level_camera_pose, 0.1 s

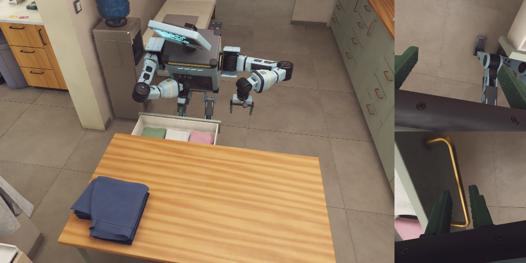R -115 1285 1509, -13 93 -35, 13 36 92, 24. L 265 1149 1367, 2 100 8, -98 1 17, 108. Base. Camera 2033, 0 69 72, 100 0 0
R471821627487593465513536592024 L566787592502600508402501517108 B500500500

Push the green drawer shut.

R470824627488589455514546588024
